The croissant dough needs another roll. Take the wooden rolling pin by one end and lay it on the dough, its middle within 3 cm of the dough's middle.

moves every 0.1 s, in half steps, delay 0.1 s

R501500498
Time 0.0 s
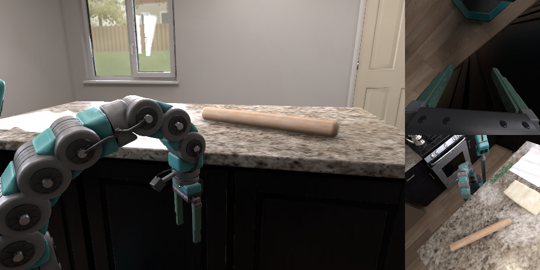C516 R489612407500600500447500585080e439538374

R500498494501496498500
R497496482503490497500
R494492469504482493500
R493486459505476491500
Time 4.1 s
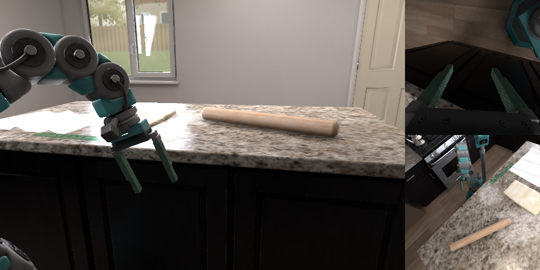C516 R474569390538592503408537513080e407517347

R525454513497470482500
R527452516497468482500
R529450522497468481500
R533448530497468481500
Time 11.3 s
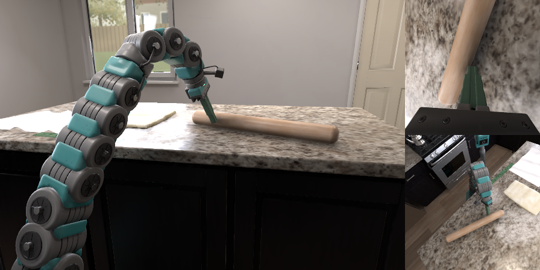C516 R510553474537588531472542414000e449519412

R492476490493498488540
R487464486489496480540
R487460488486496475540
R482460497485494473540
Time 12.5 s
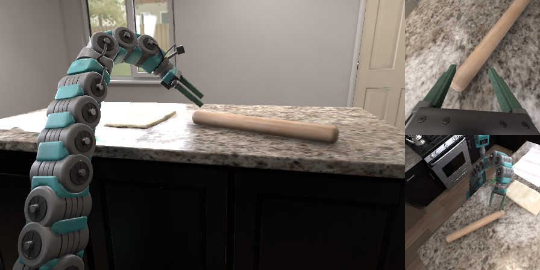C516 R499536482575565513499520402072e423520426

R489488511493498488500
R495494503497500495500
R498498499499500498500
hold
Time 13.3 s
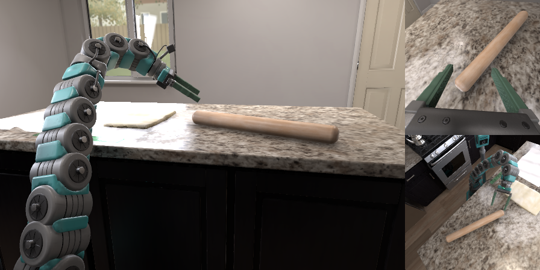C516 R498534486582557510502514401080e419522430

R562526494509516496500
R558530491507518496500
R545530487504516499500
R529532483504512501500
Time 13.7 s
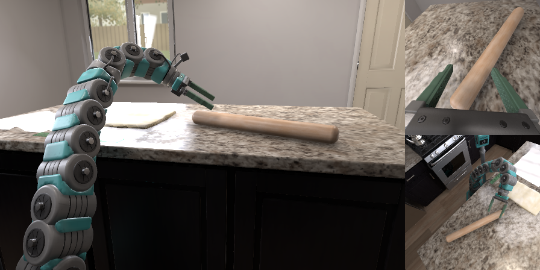C516 R511540485584554502490520402080e426525434

R520530481503510503500
R513526483501508504500
R511524489501506504500
R509524490501506504500
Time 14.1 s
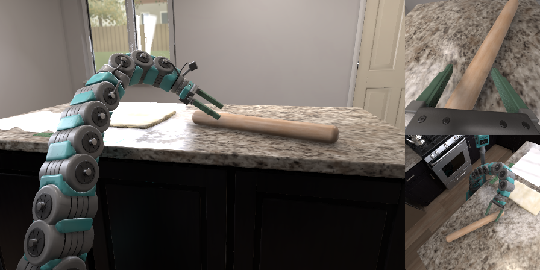C516 R516547482583556496482521404080e429527434

R509524490502504507500
R509524490502504507500
R507520489501504504500
R504512495
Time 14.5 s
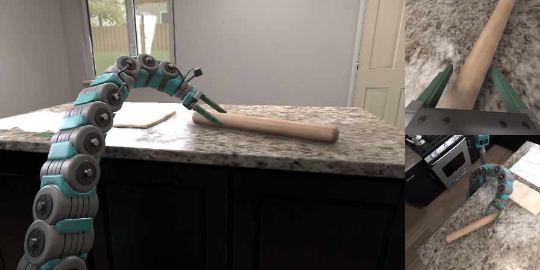C516 R518553480580560494477521405080e432527434

R501502496
hold
R499498498500500500460
R499498498500500500460
R501498498500500500460
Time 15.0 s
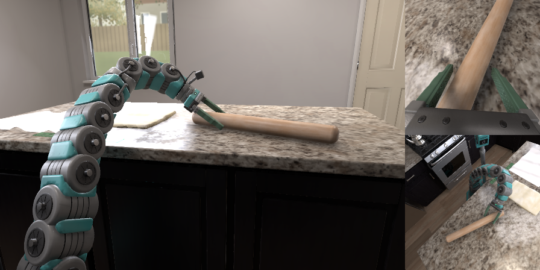C516 R519555479579560493476521405080e432528434

hold
R499498498502500501460
R499498496502500501460
R501500498500500500490
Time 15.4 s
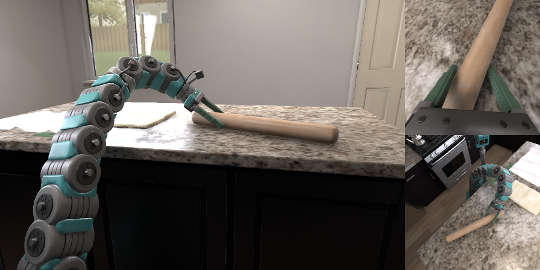C516 R519555479579561493475522406065e432528434

R502500499498498499490
R498500491496498499490
R491500479496500501500
R483502462491502502500
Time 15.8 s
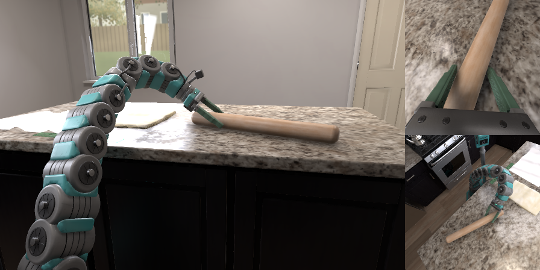C516 R518554479579561491473521406062e433528436

R477504446484506504490
R474508437482508505490
R474510435482510505490
R472510434481512507490
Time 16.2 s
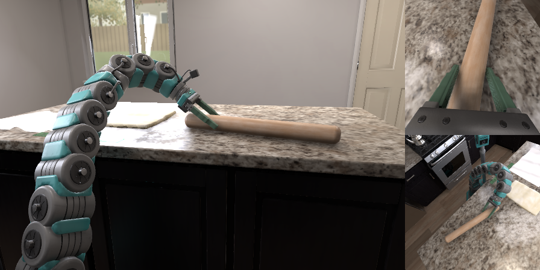C516 R513554468577562482468512406055e429526432

R474508437481510507490
R478494451485506502460
R486476469490504497490
R492462483493504494490
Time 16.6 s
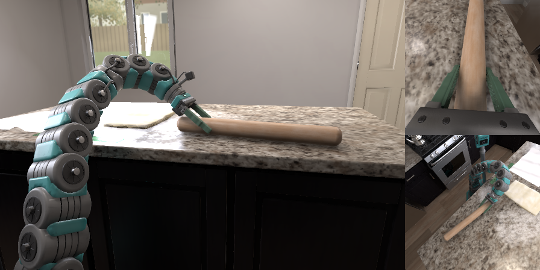C516 R508555457573561470462501408052e425525429

R497458497494500490490
R493454504497492489500
R484458506497486489500
R478462506498484491500
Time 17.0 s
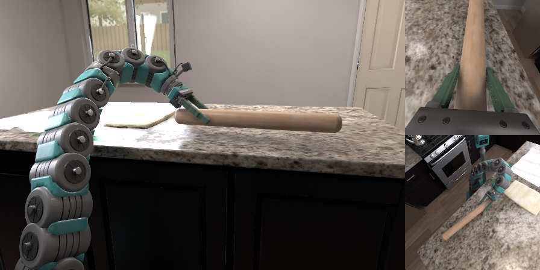C516 R507547457576559472465500406052e423524430

R476466510498484493500
R481472509496488491500
R488478505497492489500
R492484500498496491500
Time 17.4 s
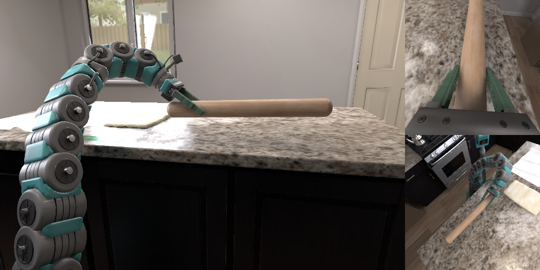C516 R502541460580557480476500403052e418522425

hold
R499492498498500491500
hold
hold
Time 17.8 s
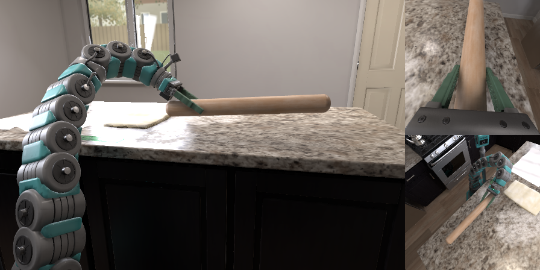C516 R502540460581556481477499403052e417521424

hold
hold
R501492498
R501492498500500492500
hold
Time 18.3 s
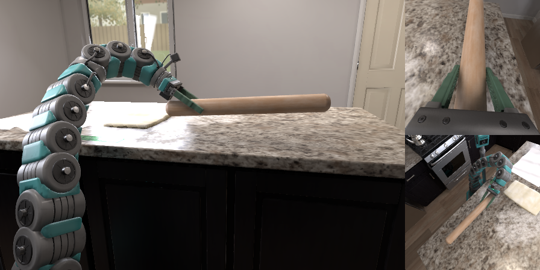C516 R502540460581556481477500403052e417521424

hold
hold
R498492508498494493500
R498492516498490493500
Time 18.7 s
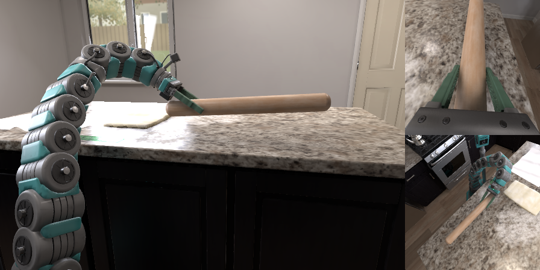C516 R502540460581556482478500403052e416521424

R499494527500488494500
R499494535500484494500
R496494545500480494500
R492494545499478496500
